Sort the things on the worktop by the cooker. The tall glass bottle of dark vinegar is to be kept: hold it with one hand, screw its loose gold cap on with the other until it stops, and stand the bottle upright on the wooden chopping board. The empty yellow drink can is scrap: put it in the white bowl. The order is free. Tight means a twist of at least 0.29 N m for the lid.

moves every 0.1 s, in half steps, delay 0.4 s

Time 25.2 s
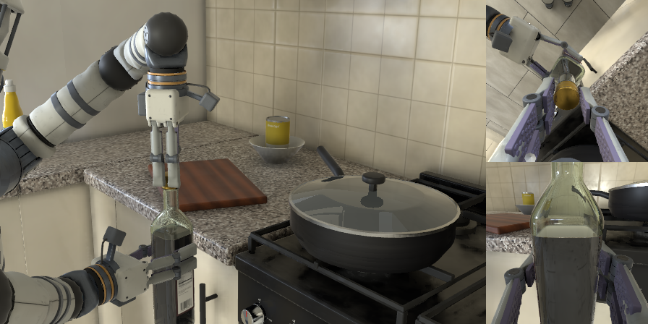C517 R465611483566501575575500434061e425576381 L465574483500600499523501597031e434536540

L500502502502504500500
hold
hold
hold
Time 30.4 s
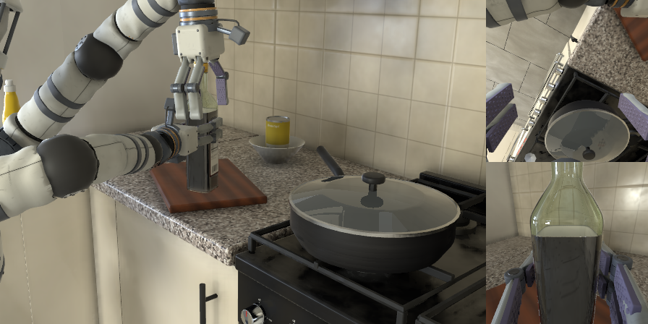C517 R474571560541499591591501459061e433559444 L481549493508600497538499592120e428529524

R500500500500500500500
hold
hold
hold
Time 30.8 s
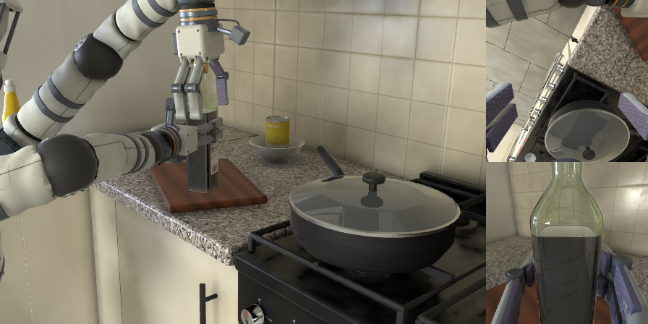C517 R474571560541499591591501459061e433559444 L480549493508600497538499592120e428529524

R498500500500500500532
R495500489
R487498471498500500500
R478496444
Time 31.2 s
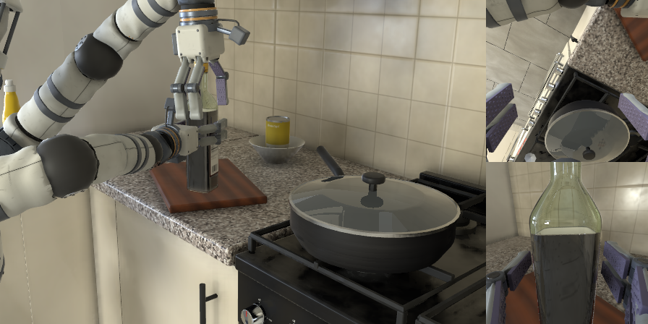C517 R474571560541499591591501459088e433559444 L481549493508600497538499592120e428529524

R465492421
R459490406
R459488406e492464408
R468490427e490474429
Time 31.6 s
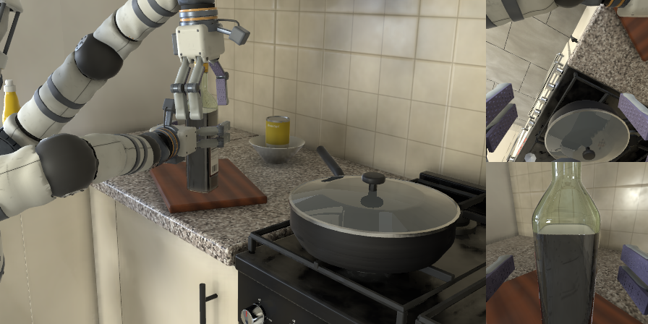C517 R472571558541500591591501459120e433558441 L481549493508600497538499592120e428529524

R476494450e492486451
R489498475e495492474
hold
R500498498
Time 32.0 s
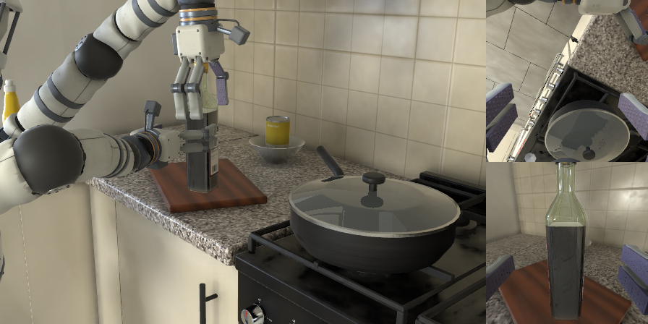C517 R465570542542500591591500458120e432551425 L481549493508600497538499592120e428529524

hold
hold
hold
hold
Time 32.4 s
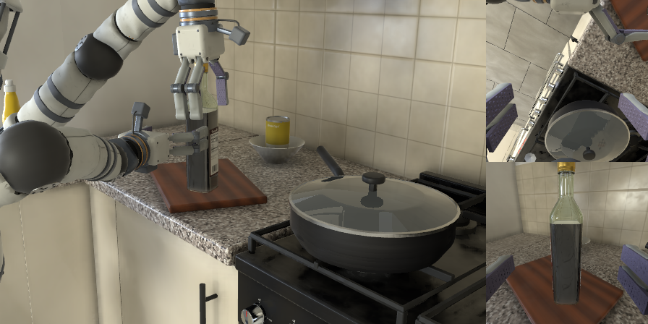C517 R462569535542500591591500458120e431548419 L481549493508600497538499592120e428529524

hold
hold
hold
hold
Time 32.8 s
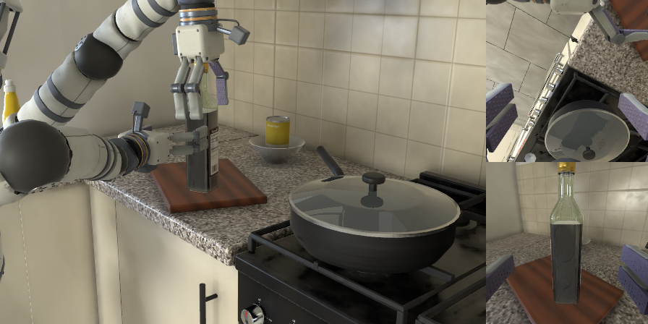C517 R462569535541500591591500459120e431548419 L481549493508600497538499592120e428529524

hold
hold
hold
hold
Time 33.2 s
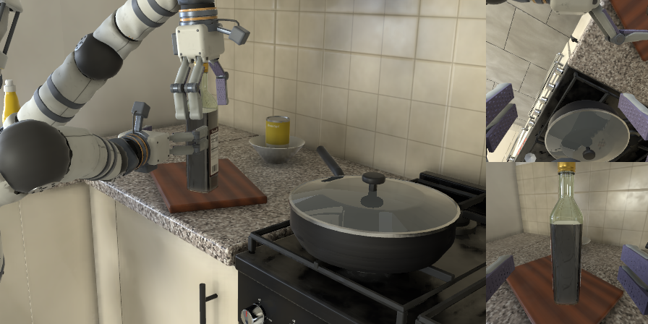C517 R462569535541500591591500459120e431548419 L480549493508600497538499592120e428529524

hold
hold
hold
hold
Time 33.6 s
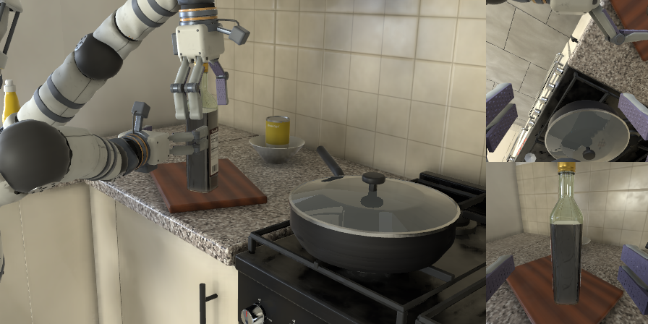C517 R462569535541500591591500459120e431548419 L480549493508600497538499592120e428529524

hold
hold
hold
hold
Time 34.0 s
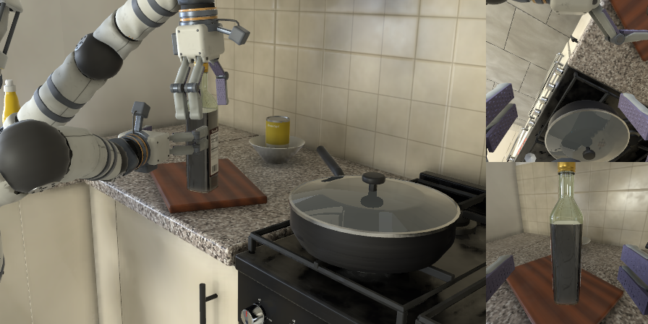C517 R462569535541500591591500459120e431548419 L480549493508600497538499592120e428529524

done
